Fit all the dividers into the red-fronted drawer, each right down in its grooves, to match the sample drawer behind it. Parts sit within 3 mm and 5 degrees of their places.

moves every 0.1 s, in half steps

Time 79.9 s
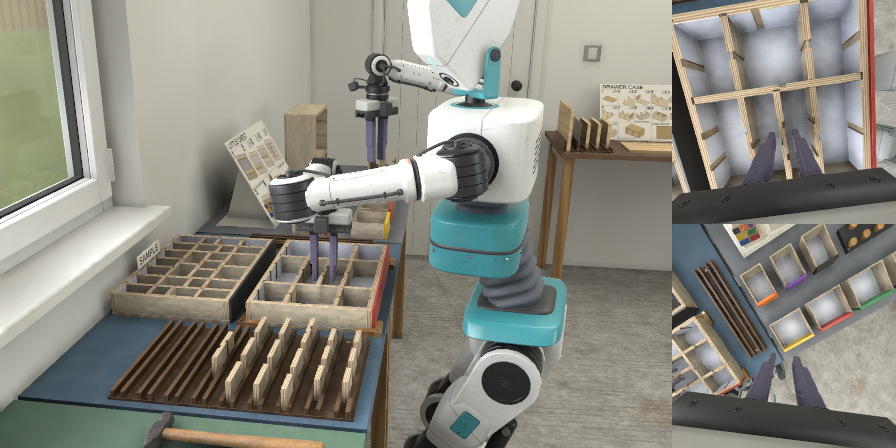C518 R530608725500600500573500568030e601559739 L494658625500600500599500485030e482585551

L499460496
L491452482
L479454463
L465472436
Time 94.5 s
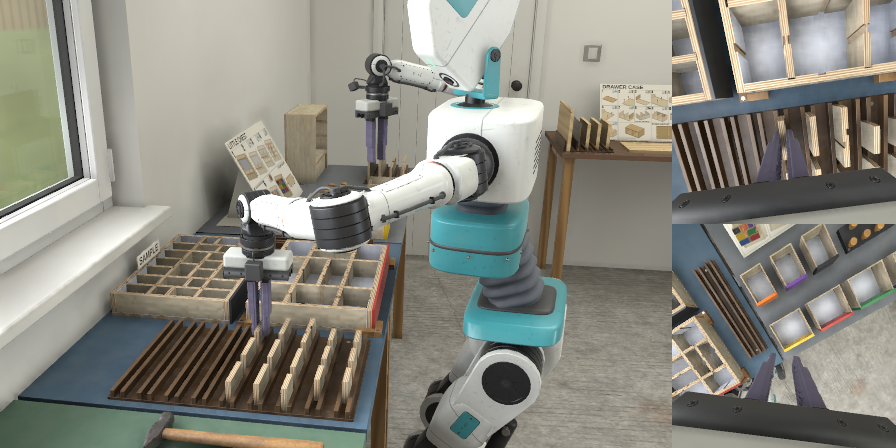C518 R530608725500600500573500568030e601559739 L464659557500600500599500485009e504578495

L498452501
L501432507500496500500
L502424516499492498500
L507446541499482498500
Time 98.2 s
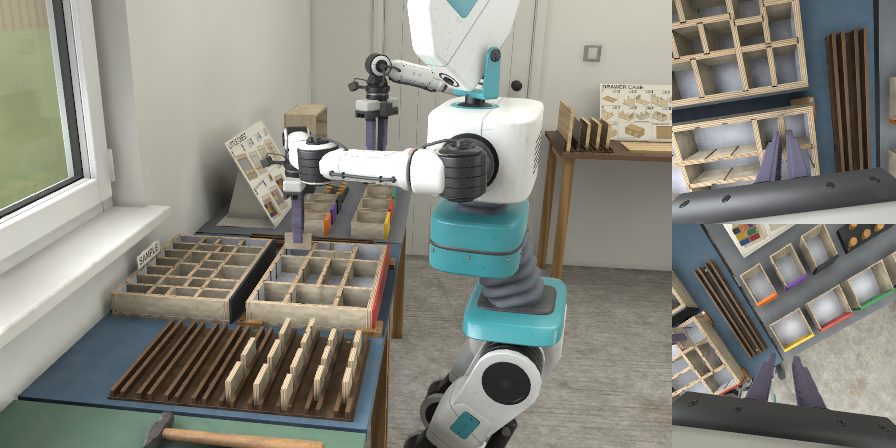C518 R530608725500600500573500568030e601559739 L477648663500600500515500599009e493578590

hold
hold
hold
L499518498
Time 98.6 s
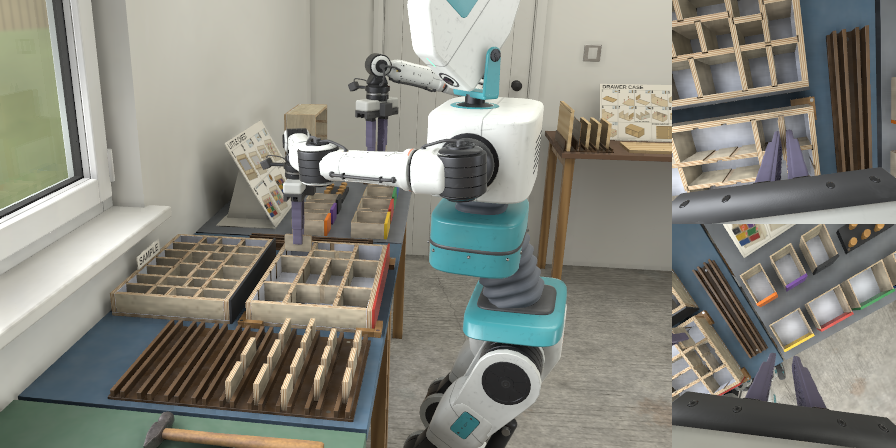C518 R530608725500600500573500568030e601559739 L477649664500600500515500599009e493578590

L499538498
L500548500
L500542500
L500524500
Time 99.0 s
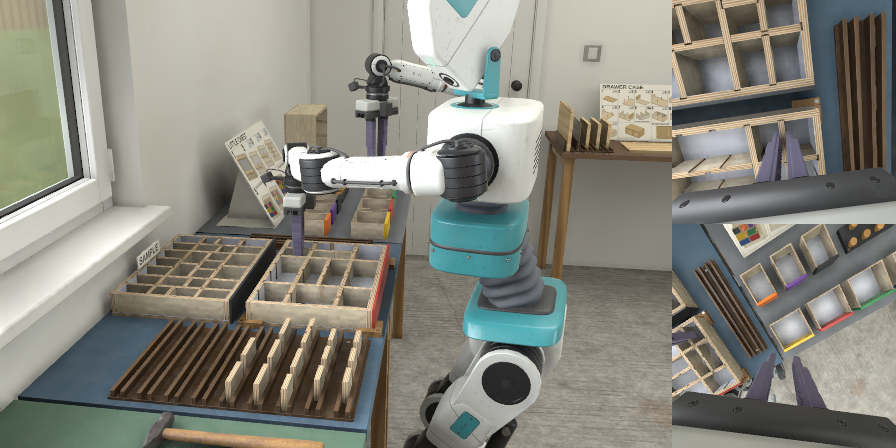C518 R530608725500600500573500568030e601559739 L477658663500600500515500599009e494582591

L500508500
hold
hold
L500502500500500500521
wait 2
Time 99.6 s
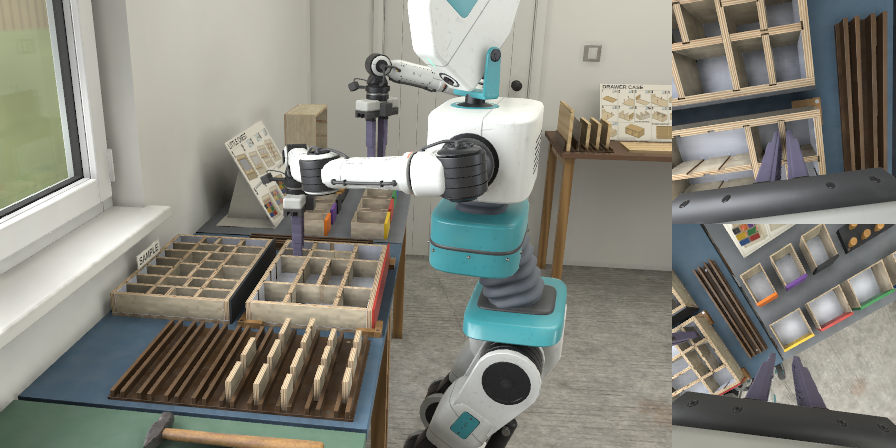C518 R530608725500600500573500568030e601559739 L477658663500600500515500599009e494583591

hold
hold
hold
hold
hold
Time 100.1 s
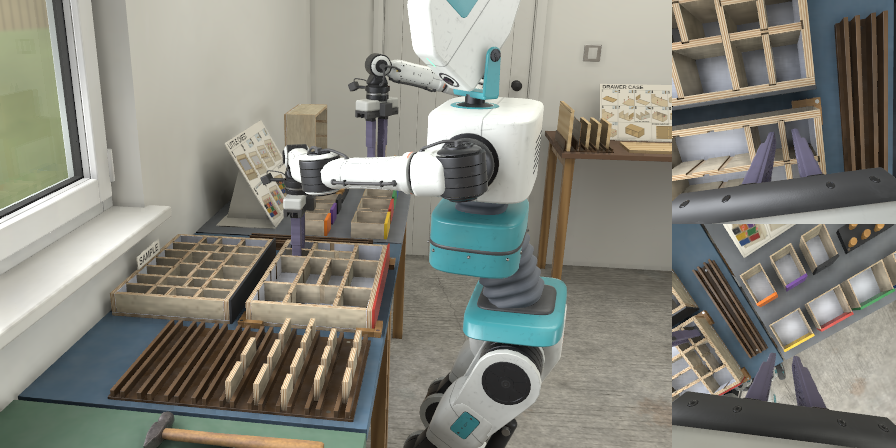C518 R530608725500600500573500568030e601559739 L477658663500600500515500599030e494583591

L500478500
L499458496
L497450477500508500500
L494456451500518500500
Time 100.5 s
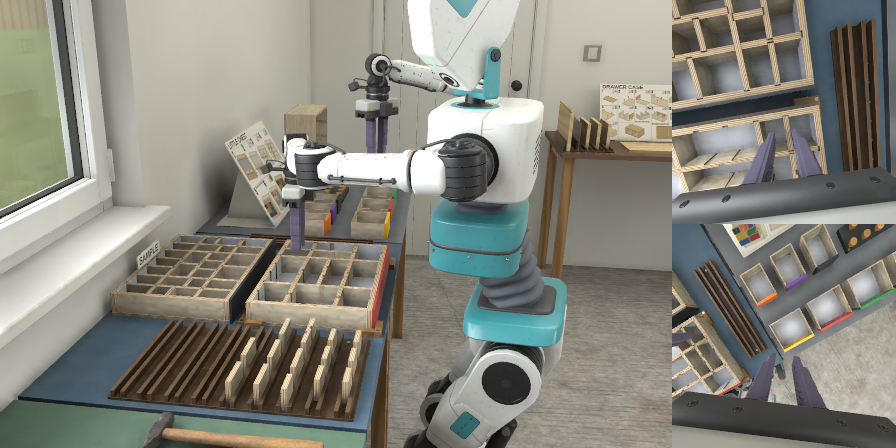C518 R530608725500600500573500568030e601559739 L476650660500600500519500598030e491579588

L488472420500528500500
L486492399499534498500
L484500390499538498500
L484502390499540498500
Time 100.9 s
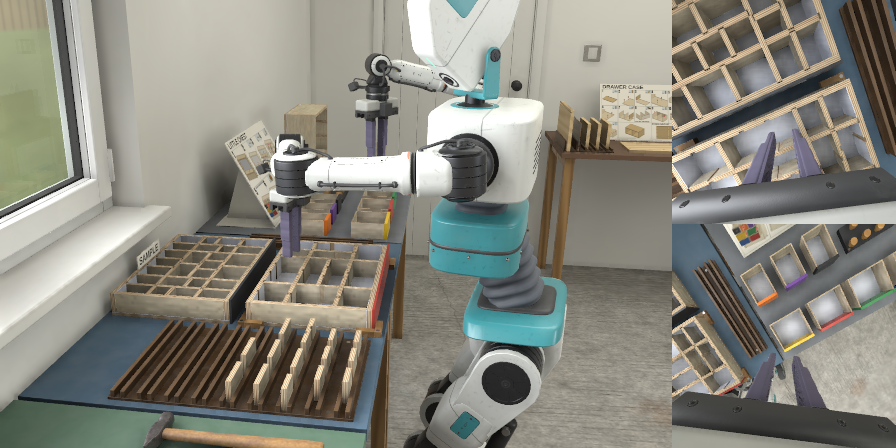C518 R530608725500600500573500568030e601559739 L473647638499600501545500589030e483577566

L484502390499540498500
L486502389499538498500
L486502389496538498500
L484502390496540498500
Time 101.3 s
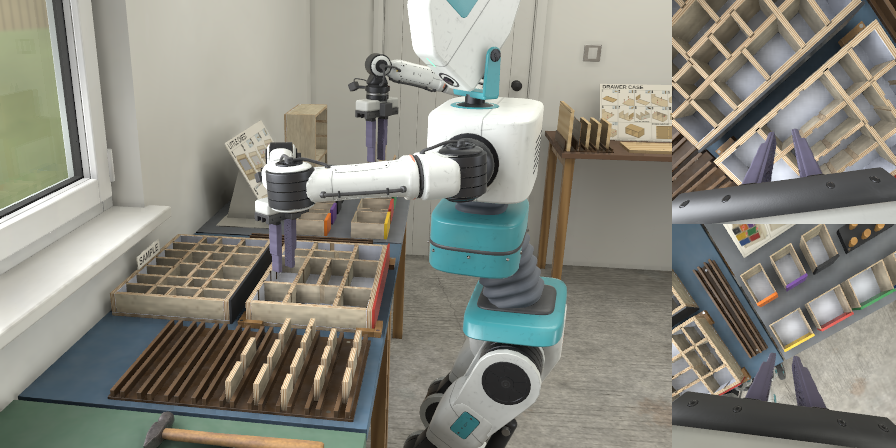C518 R530608725500600500573500568030e601559739 L470647613500600500569500572030e482577542

L484500390499540498500
L484500390499538498500e524490399
L484502390499538498500e531488404
L484502390499538498500
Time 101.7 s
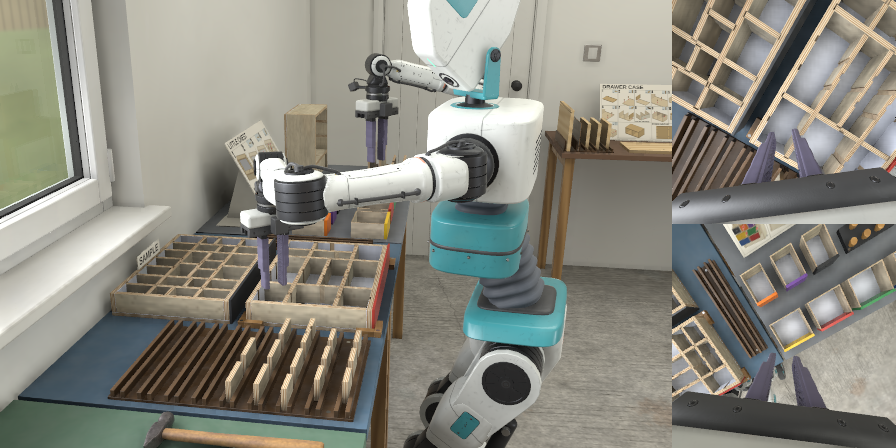C518 R530608725500600500573500568030e601559739 L467648589500600501587500548030e487575519

L484500390497538500500
L485498392497538500500
L485500392499538498500
L484502390500538500500
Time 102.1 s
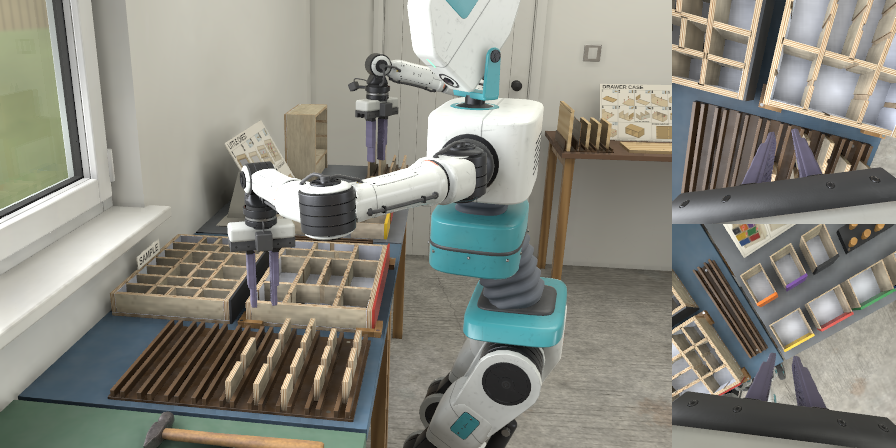C518 R530608725500600500573500568030e601559739 L464647564500600501598500521030e499575500

L484502390500540500500
L484502393497540500500
L485504397497536500500
L485510407500532500500
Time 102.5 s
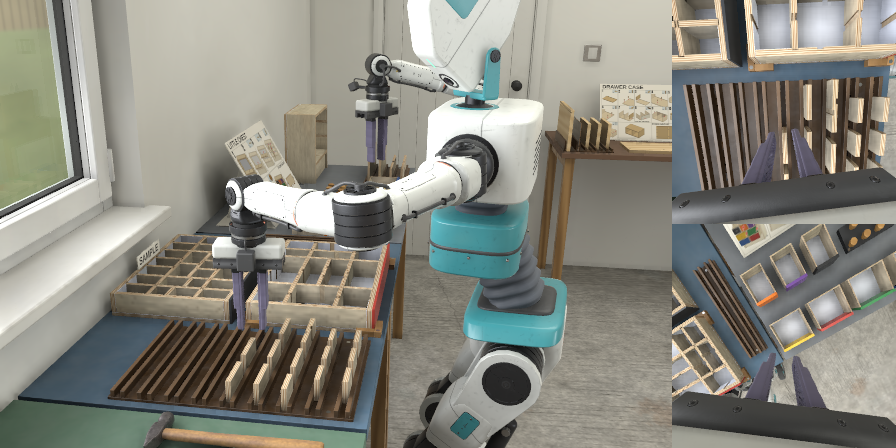C518 R530608725500600500573500568030e601559739 L461648541500600500600500493030e512574488

L490514439500522500500
L498512471497510500500
L498506491
L499502498
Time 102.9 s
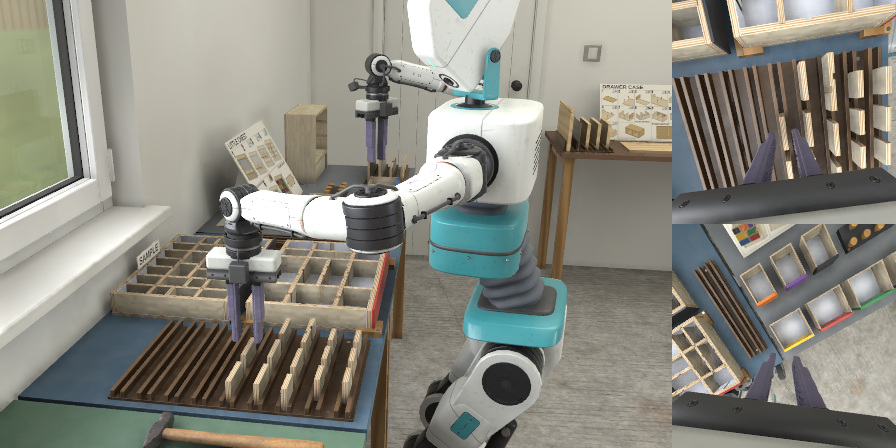C518 R530608725500600500573500568030e601559739 L460650535500600500599500485030e516575485

hold
hold
L500508500
L500516500
L500528500
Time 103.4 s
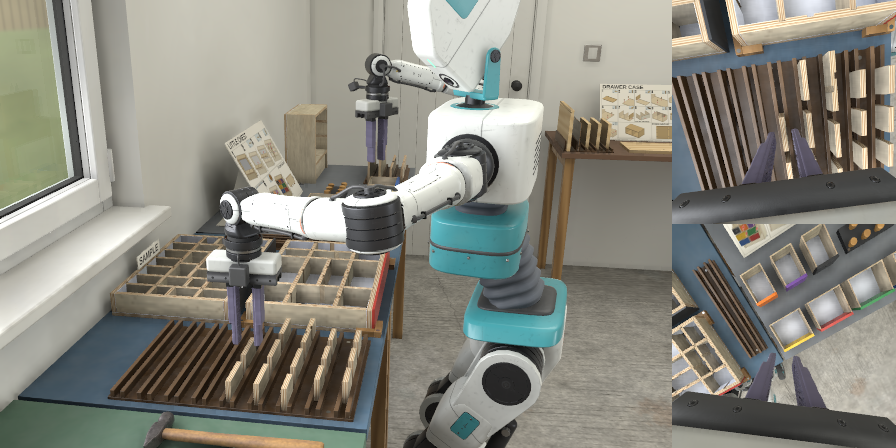C518 R530608725500600500573500568030e601559739 L460652534500600499599500485030e515575485

L501534502
L501528502e496496501
L500520500
hold
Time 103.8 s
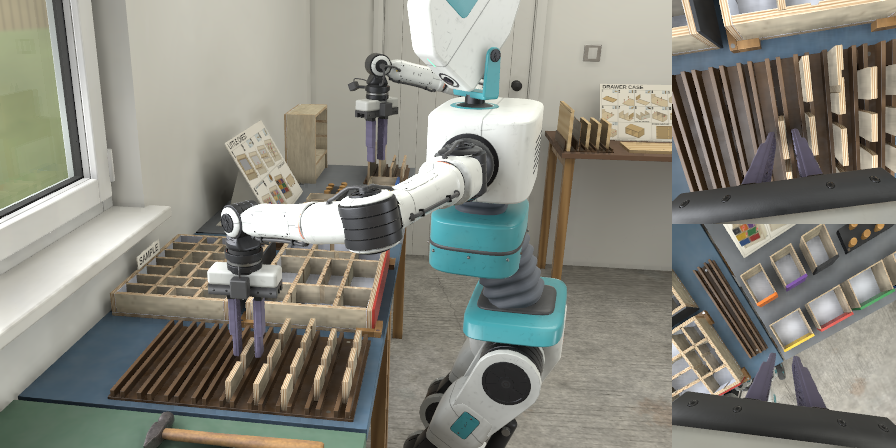C518 R530608725500600500573500568030e601559739 L460658535500600500599500485030e514575486

L500504500
hold
L500500500500500500470
hold
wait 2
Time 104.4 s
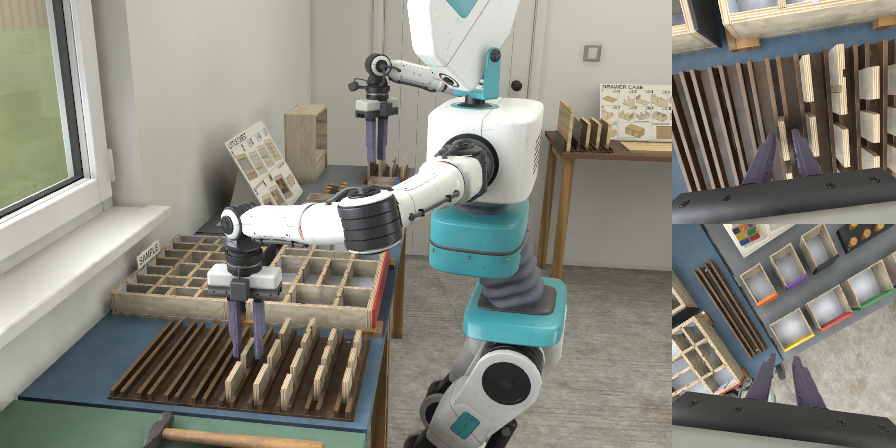C518 R530608725500600500573500568030e601559739 L460659535500600500599500485024e514575486

hold
hold
hold
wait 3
L500478500
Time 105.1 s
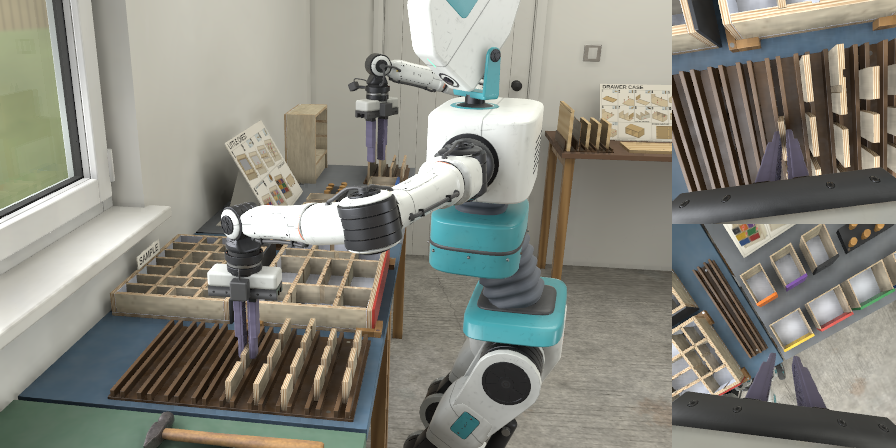C518 R530608725500600500573500568030e601559739 L460659535500600500599500485009e514575486

L500452500
L501430504500498500500
L502424516500494500500
L506446539500482500500
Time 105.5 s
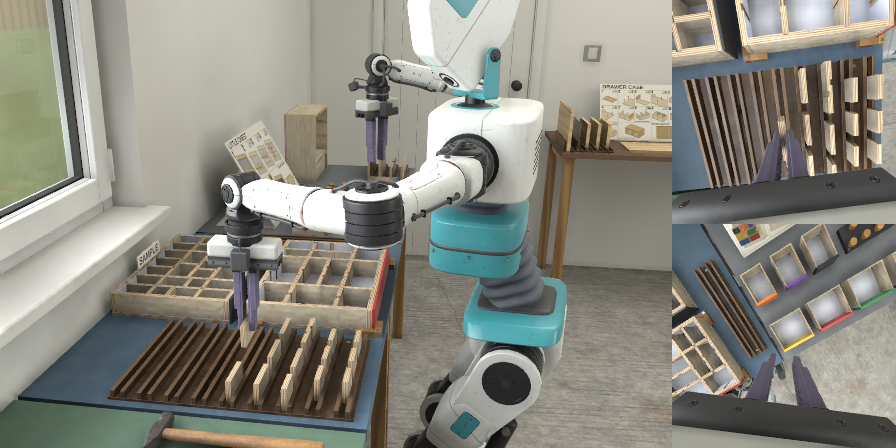C518 R530608725500600500573500568030e601559739 L460645536499600500599501487009e515573485

L510476564499472498500
L511494578499466498500
L510498584500464500500
L512500582500464500500
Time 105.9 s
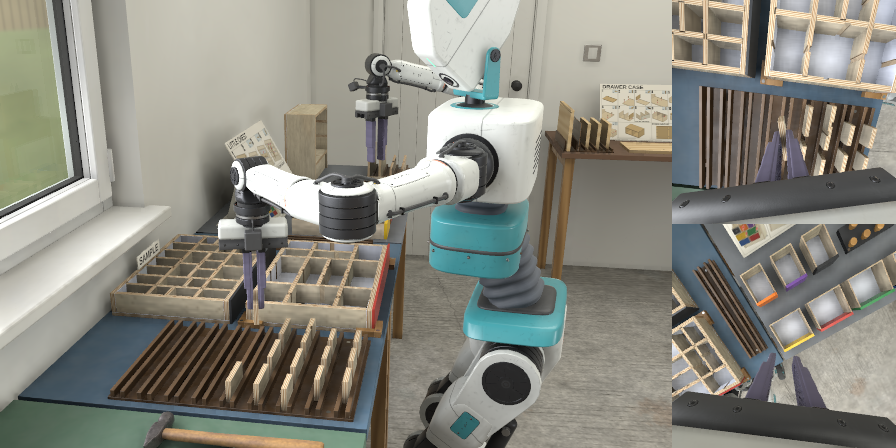C518 R530608725500600500573500568030e601559739 L463641555500600499599500516009e506573492

L511502581502464499500
L511502581503464500500
L510500584501462502500e459496551
L510498584500462500500e458494559
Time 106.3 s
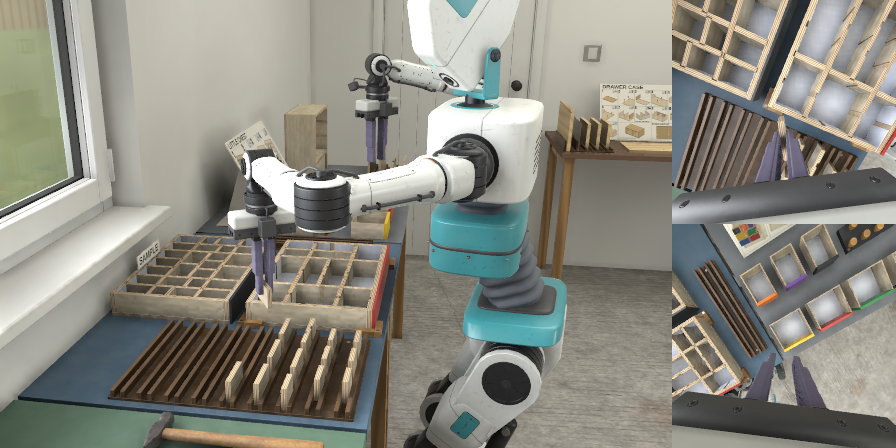C518 R530607725500600500573500568030e601559739 L465642573500600499590500543009e496573503

L511500581500464500500e462500561
L511500581501464502500e466500560
L511500581501462502500
L512500582503464500500
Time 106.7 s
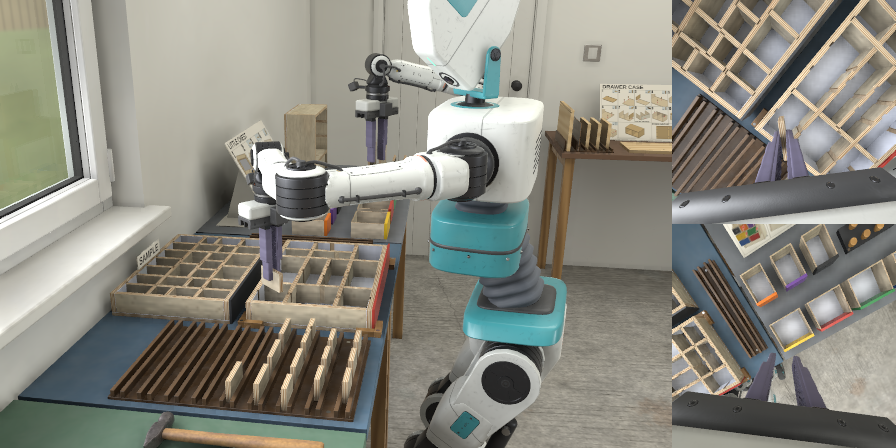C518 R530608725500600500573500568030e601559739 L467642591500600499575500567009e488573518

L512500582503464500500
L511500581500464500500
L511500581500464500500
L510500584501462502500
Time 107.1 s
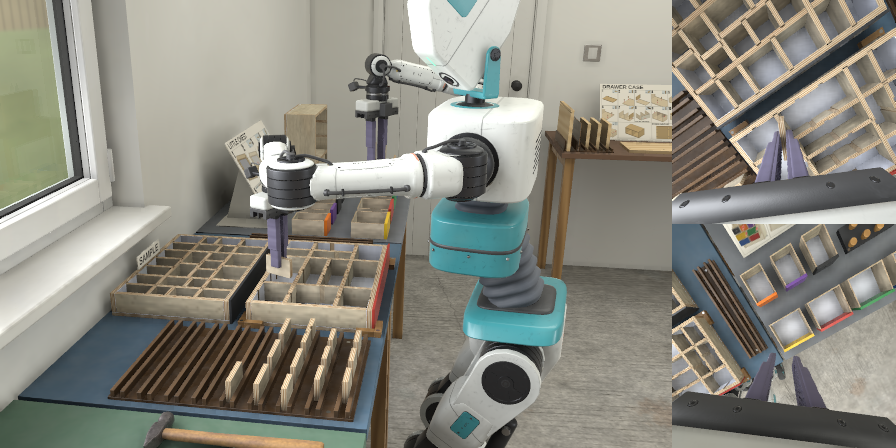C518 R530608725500600500573500568030e601559739 L469642610501600499553500585009e483574534

L510500584501462502500
L511500581500464500500
L511500581501464502500
L510504577501466502500
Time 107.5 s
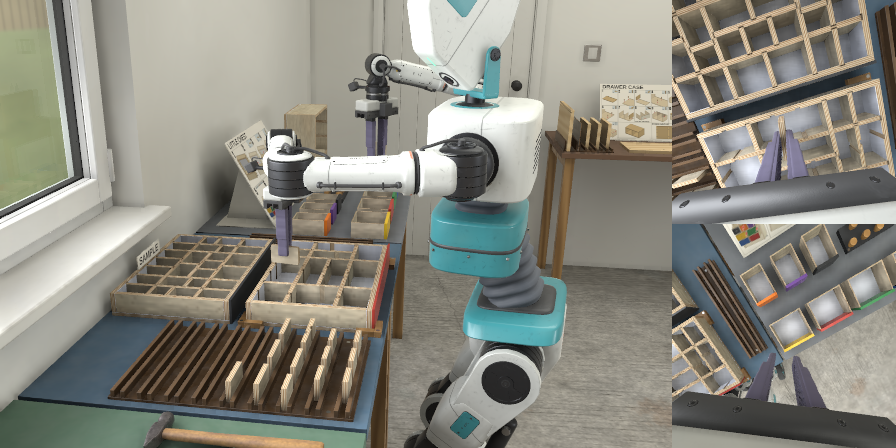C518 R530608725500600500573500568030e601559739 L471642628501600499527501596009e481574552

L510510567503470500500
L506512543503482500500
L502510519501492502500
L499506506
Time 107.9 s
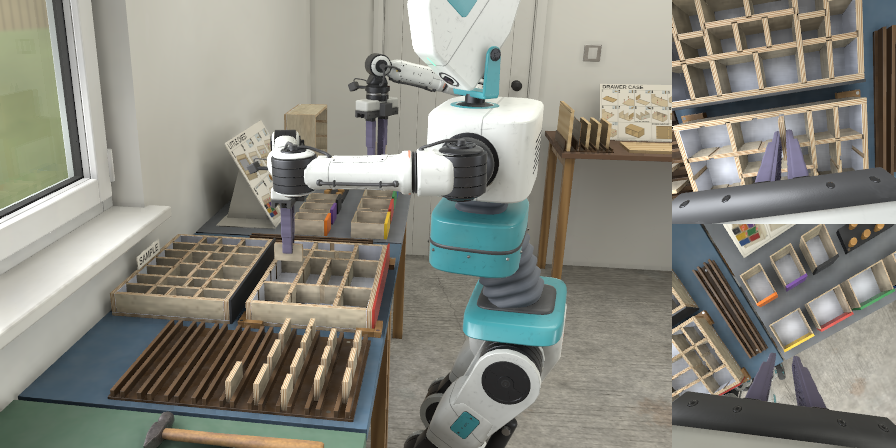C518 R530608725500600500573500568030e601559739 L472644636501600500515500599009e482575561

hold
L500500500
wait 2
L500504500
L500510500
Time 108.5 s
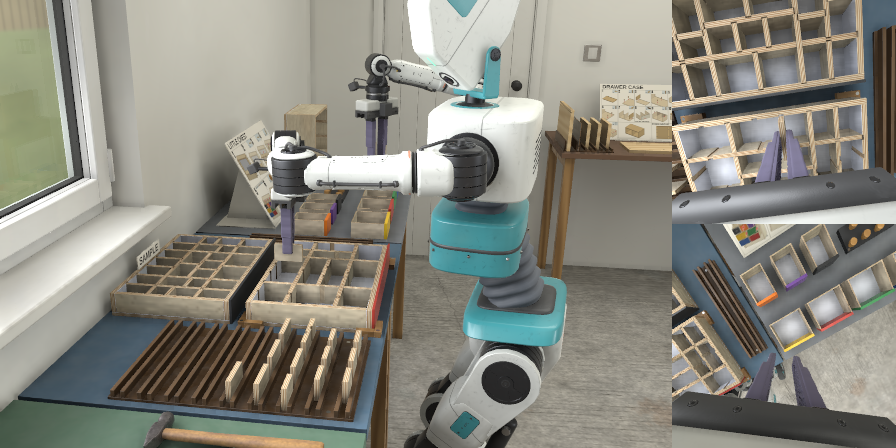C518 R530608725500600500573500568030e601559739 L472644636500600500515500599009e482576562

L500516500
L500520500
L500514500
hold
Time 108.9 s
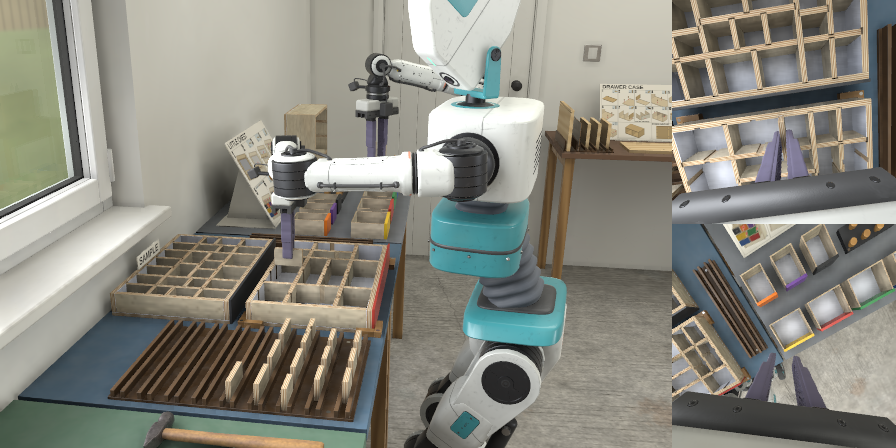C518 R530607725500600500573500568030e601559739 L472648636500600500515500599009e482577562

hold
hold
hold
hold
L500518500
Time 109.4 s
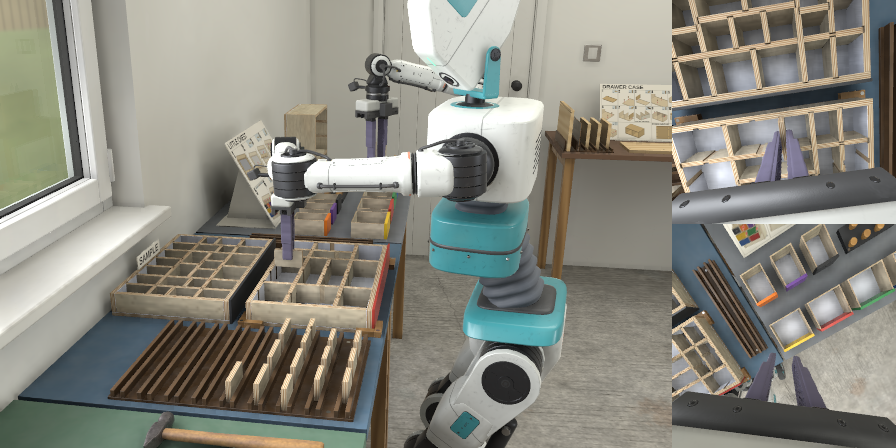C518 R530608725500600500573500568030e601559739 L472648636500600500515500599009e482577562

L500538500
L500548500
L500542500
L500526500
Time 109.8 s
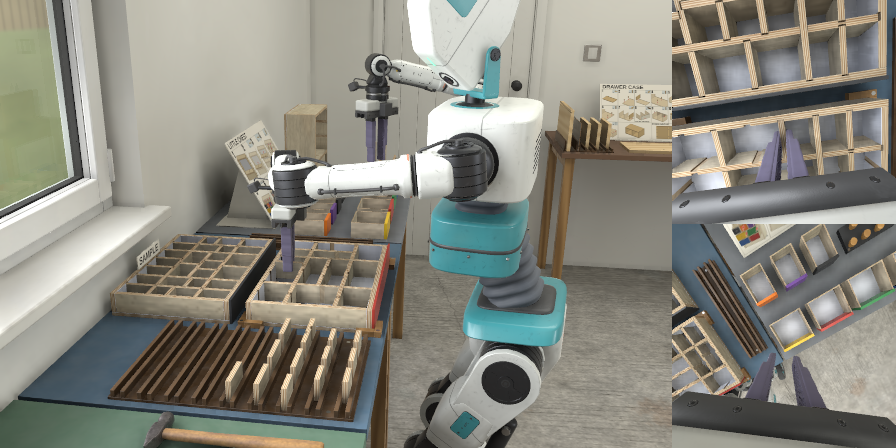C518 R530608725500600500573500568030e601559739 L472657636501600500515500599009e483582562

hold
hold
L500502500500500500521
hold
hold
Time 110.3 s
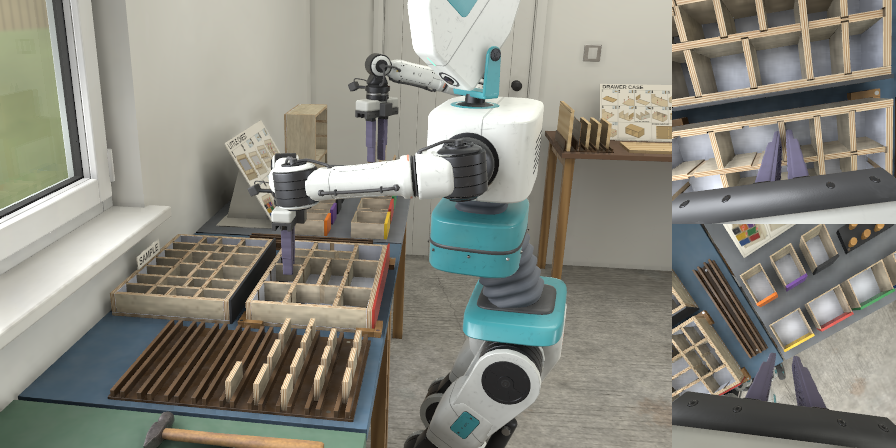C518 R530608725500600500573500568030e601559739 L472658636501600500515500599010e483582562

hold
hold
hold
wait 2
L500478500e497480500
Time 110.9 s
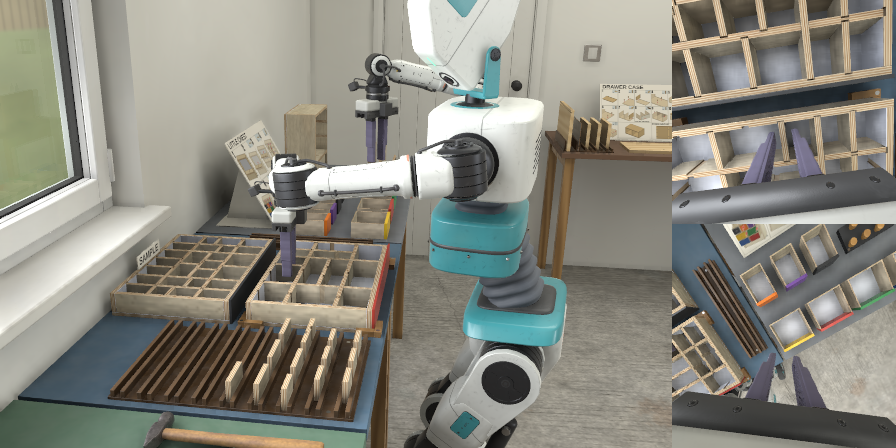C518 R530608725500600500573500568030e601559739 L472658636501600500515500599030e483582562

L499458496
L497450477500508500500
L493456452500518500500
L489474425500528500500
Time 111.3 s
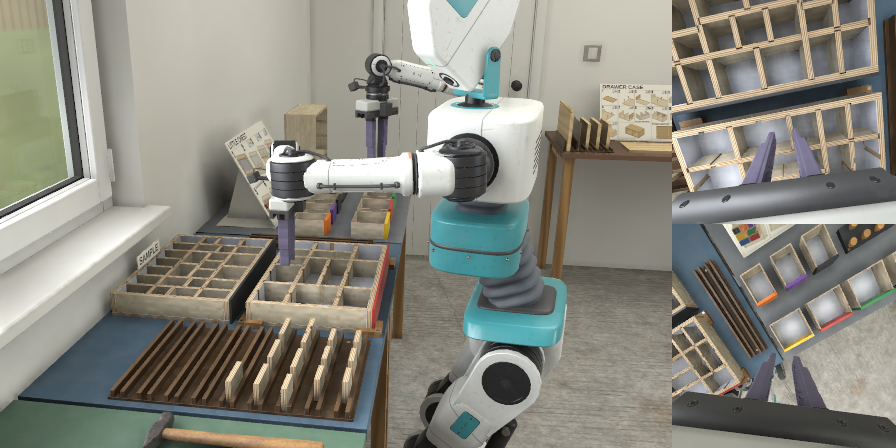C518 R530608725500600500573500568030e601559739 L471648631500600500522500598030e481576556

L487492403499536498500
L485500394499538498500
L485500394500538500500
L486502396499538498500
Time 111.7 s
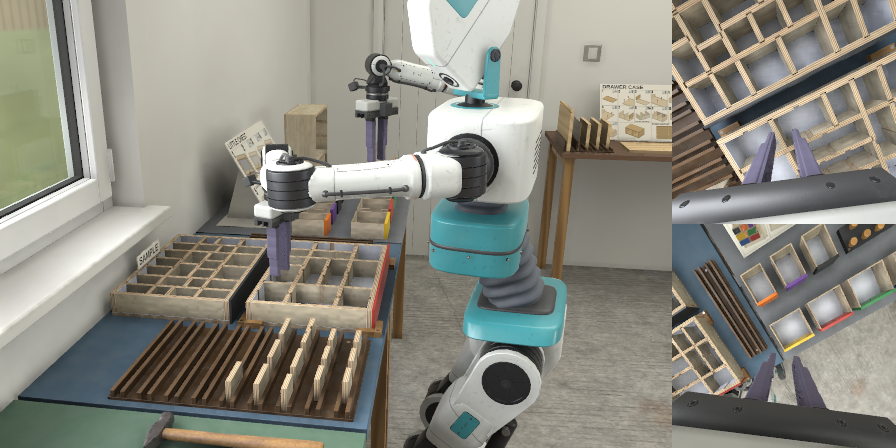C518 R530608725500600500573500568030e601559739 L469647608500600501548500588030e483575534

L486502396499538498500
L485500394497538500500
L487500393497538500500
L485500394499538498500
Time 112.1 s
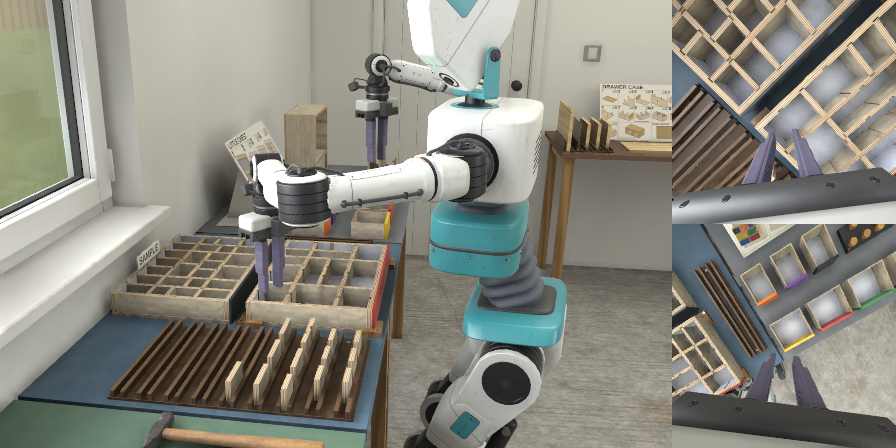C518 R530608725500600500573500568030e601559739 L466647588500600500569500572030e490575513

L485500394499538498500
L486500396500540500500
L486500396500540500500
L485500394497538500500
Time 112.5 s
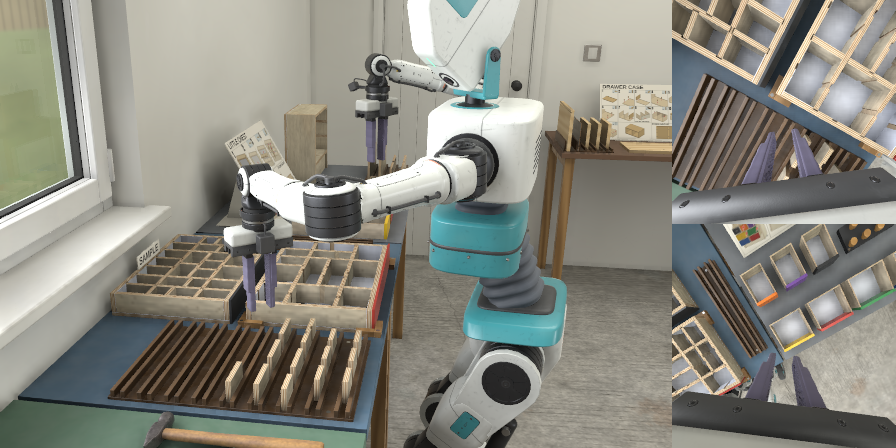C518 R530608725500600500573500568030e601559739 L463647561500600501589500545030e502575496

L485500394497538500500
L485500394500538500500
L485500394500538500500
L483502396497540500500
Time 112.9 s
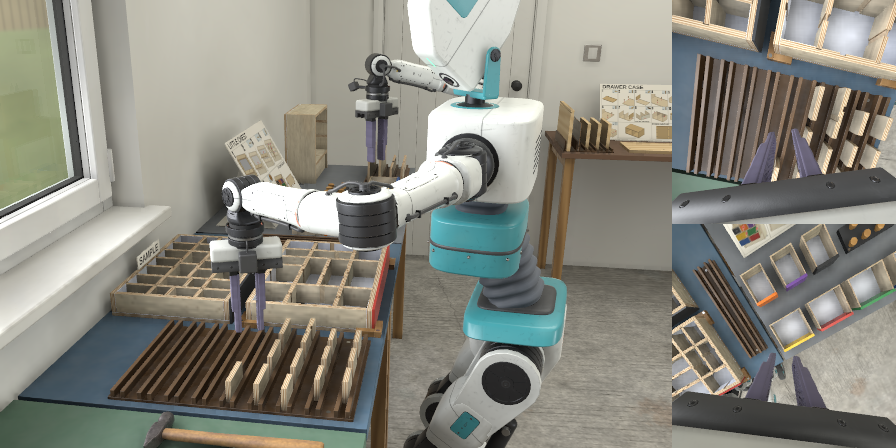C518 R530608725500600500573500568030e601559739 L460647537500600501598500517030e515574485

L485502397497540500500
L486506402500536500500
L489510412500532500500
L492512442498522501500
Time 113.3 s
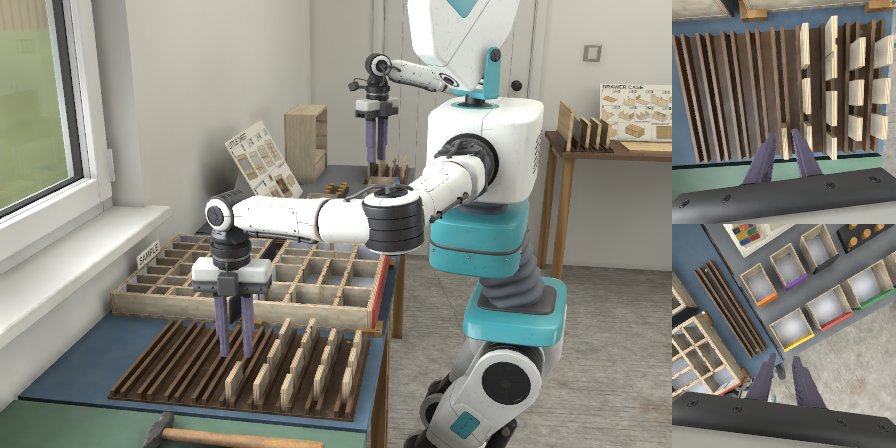C518 R530608725500600500573500568030e601559739 L457648518500600501600500493030e523573480

L496512473498510501500
L498508491
hold
L500500500
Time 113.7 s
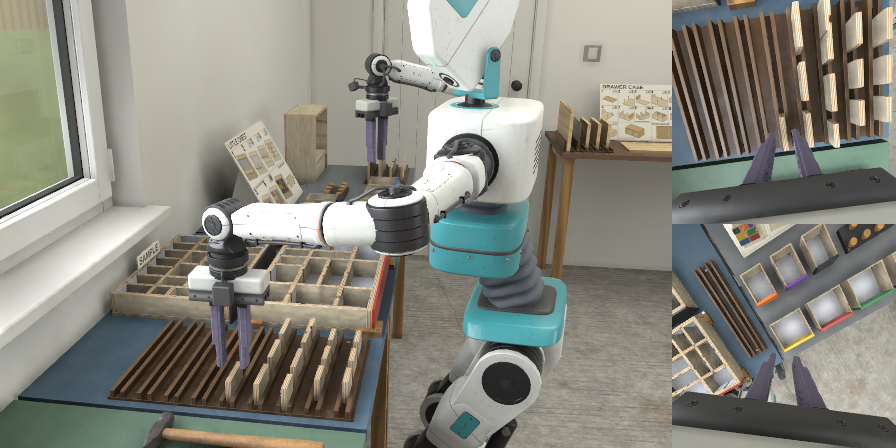C518 R530608725500600500573500568030e601559739 L457650512500600500599500485030e524573480

hold
hold
L500508500
L500516500
L500528500
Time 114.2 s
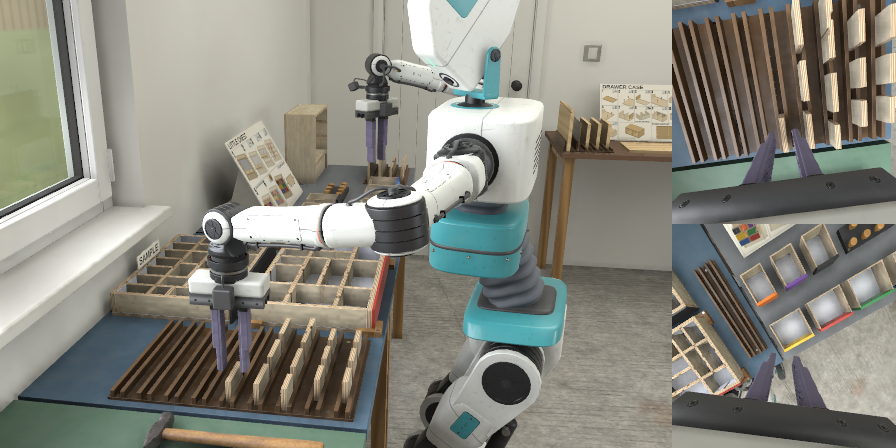C518 R530608725500600500573500568030e601559739 L457653512500600500599500485030e524574480

L500534500
L500528500
L500520500
L498510501
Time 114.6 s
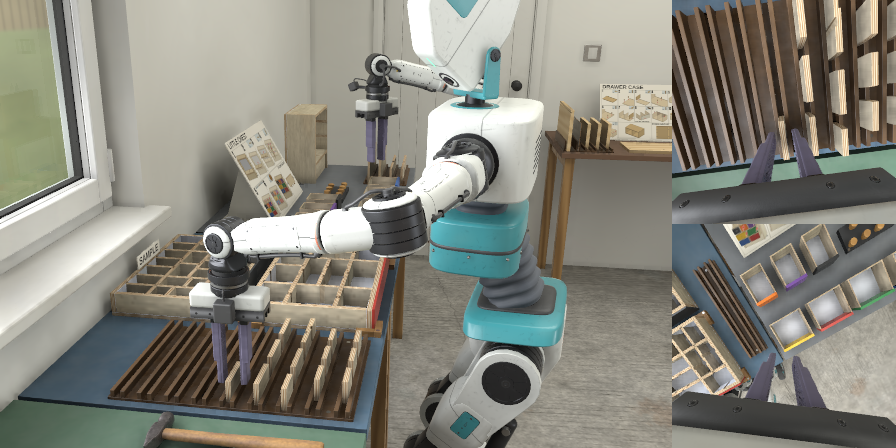C518 R530608725500600500573500568030e601559739 L457659512500600500599500485030e523574480

hold
hold
L502500499500500500470
hold
L500500500
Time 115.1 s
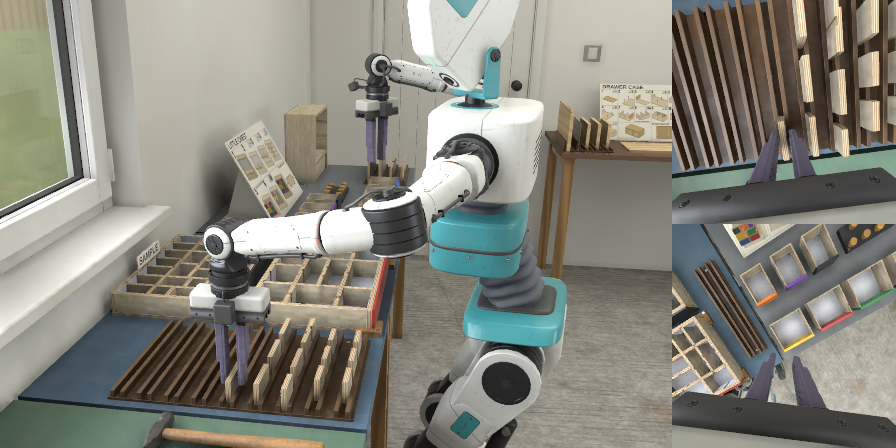C518 R530608725500600500573500568030e601559739 L457659512500600500599500485010e523574480

hold
hold
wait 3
L500478500
L501452502
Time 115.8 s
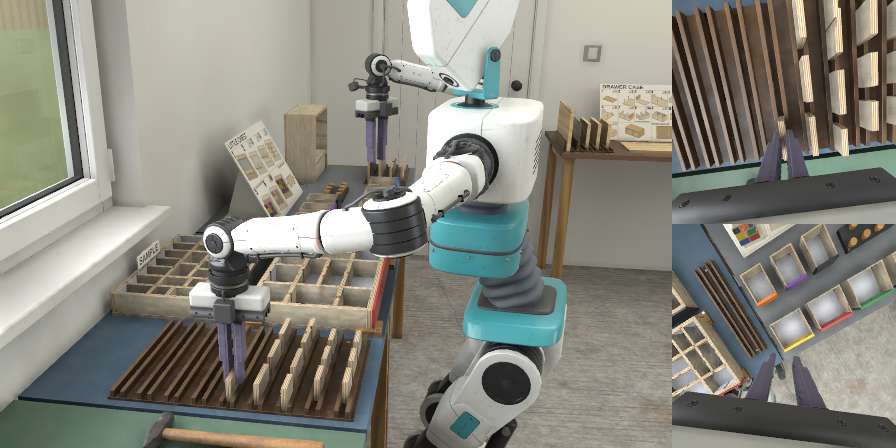C518 R530608725500600500573500568030e601559739 L457658512500600500599500485009e523574480

L501430507500498500500
L501422517500494500500
L506446543499482498500
L511478568499472498500
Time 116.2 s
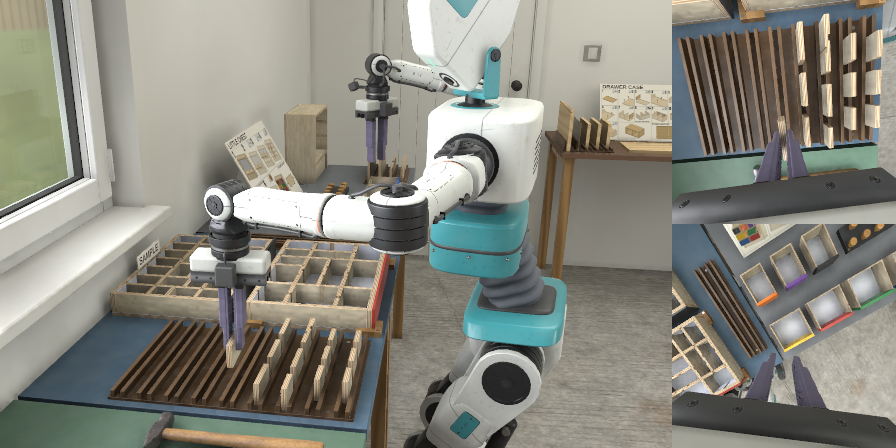C518 R530608725500600500573500568030e601559739 L457642517499600500600501492009e523573480

Re500502500 L510494584499466498500e467494519
L511498588502464499500
L513498590503464500500
L513502590501464502500
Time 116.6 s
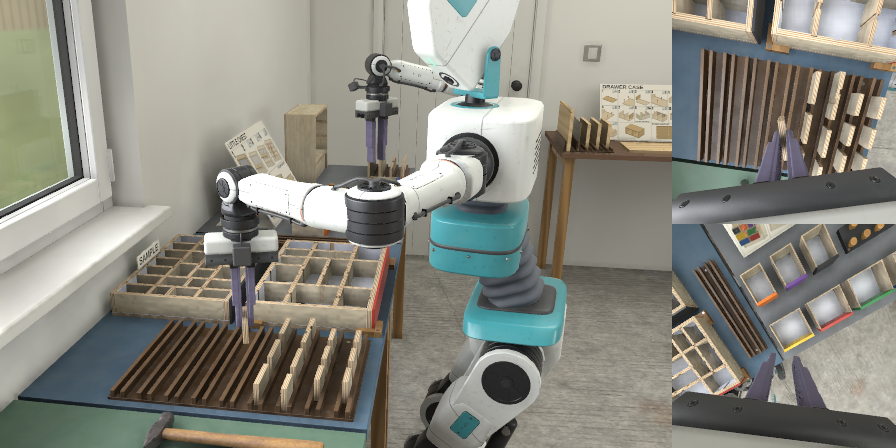C518 R530608725500600500573500568030e601559739 L460642536500600500598500519009e515572485

L513502590500462500500
L513500590502462499500
L513500590502464499500
L513500590501464502500e452496549
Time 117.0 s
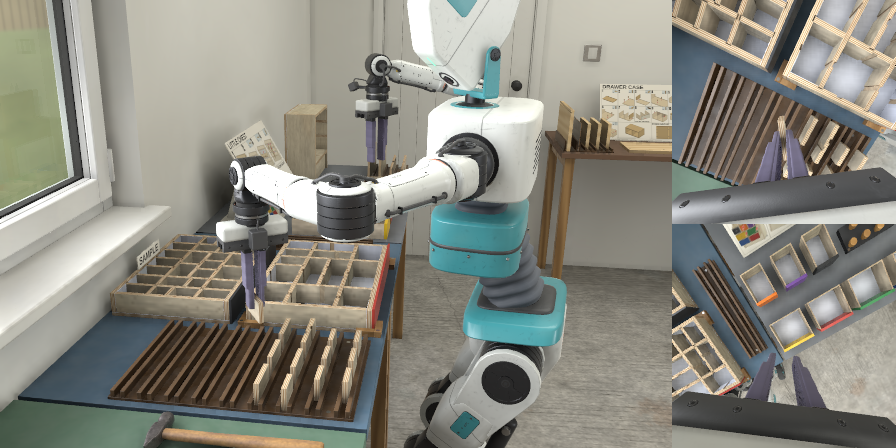C518 R530608725500600500573500568030e601559739 L462642556501600499589500546009e504573494

L511500588501464502500e454494552
L511500588500462500500e454496555
L513500590502462499500
L513498590501464502500
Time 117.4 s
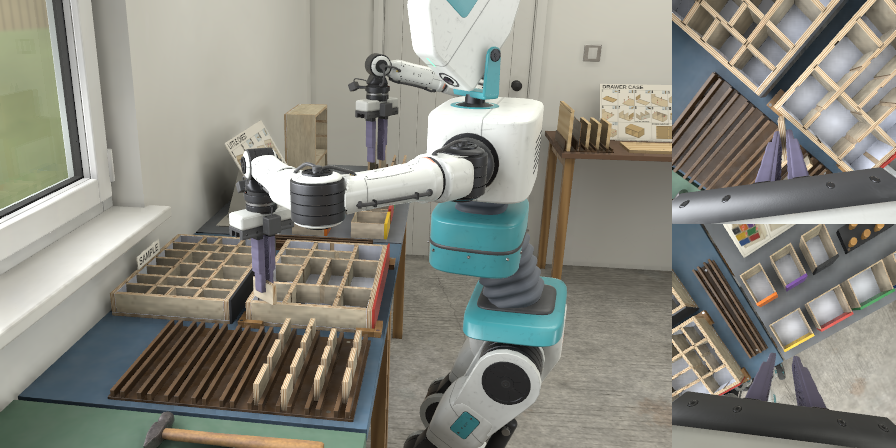C518 R530608725500600500573500568030e601559739 L464642573500600499575500566009e493572507

L511500588501464502500
L511500588501464502500
L513500590502462499500
L513500590502462499500
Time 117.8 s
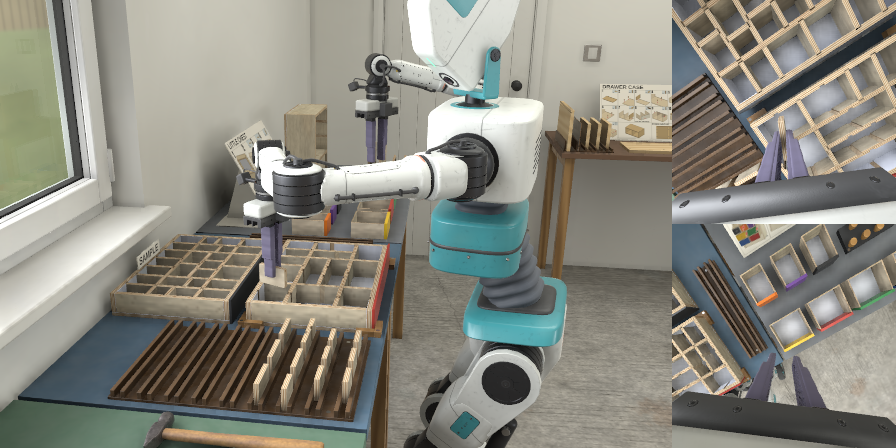C518 R530608725500600500573500568030e601559739 L467642596501600499550500587009e485573524

L513500590501464502500
L511500588501464502500
L512504582501466502500e488494578
L510510574501470502500e494496566
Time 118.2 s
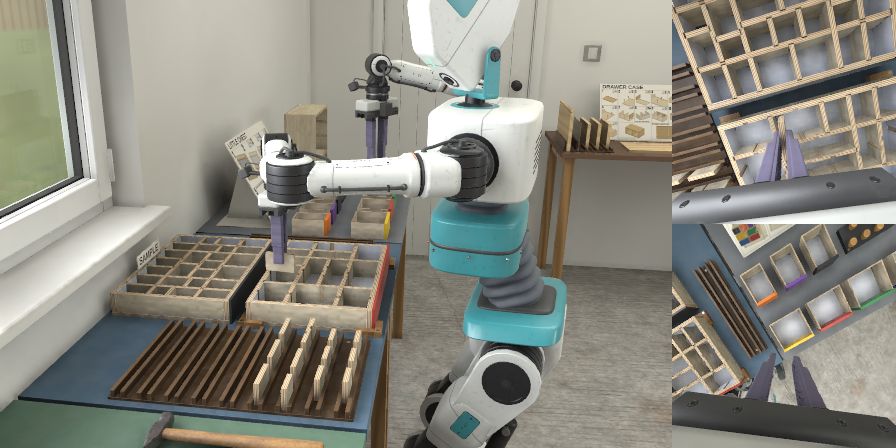C518 R530608725500600500573500568030e601559739 L470642615500600499524501597009e481573542

L505512547501482502500e498504542
L502512519500492500500
L501506504
hold
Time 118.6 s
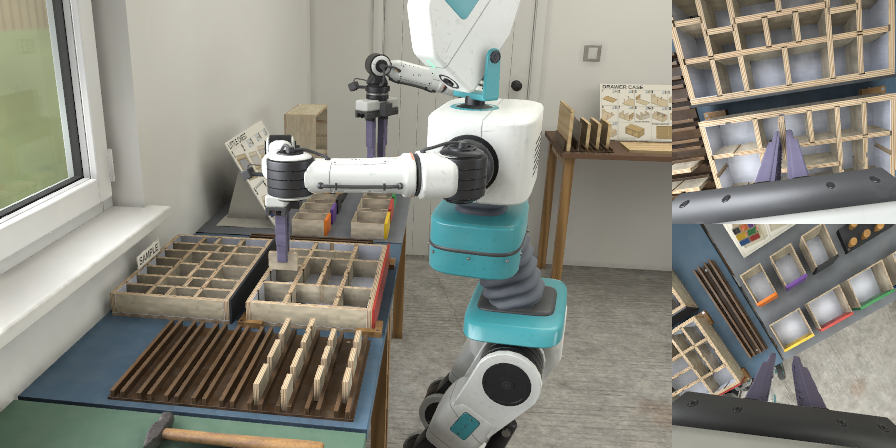C518 R530608725500600500573500568030e601560739 L470644622500600499515501599009e481574548

hold
L500504500
L500510500
L500516500
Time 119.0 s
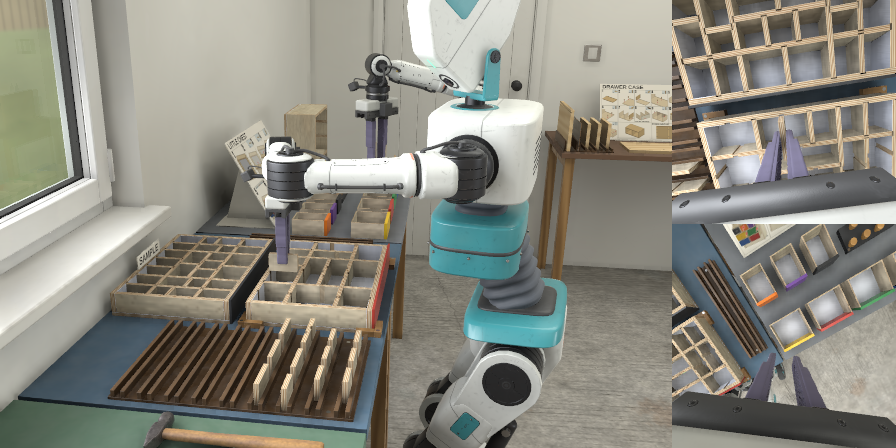C518 R530608725500600500573500568030e601560739 L470646622500600499516501599009e481574548

L498520501
L500514500
hold
hold
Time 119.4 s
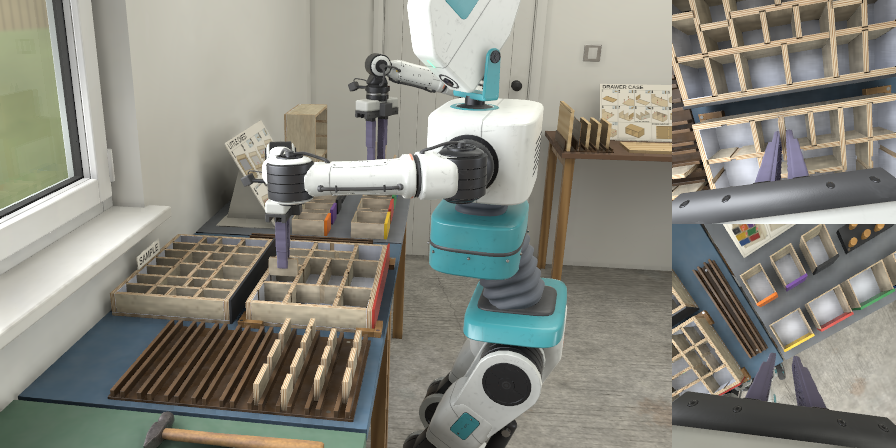C518 R530608725500600500573500568030e601560739 L470648622500600500516500599009e481576548

hold
L500518500
L500538500
L498546501
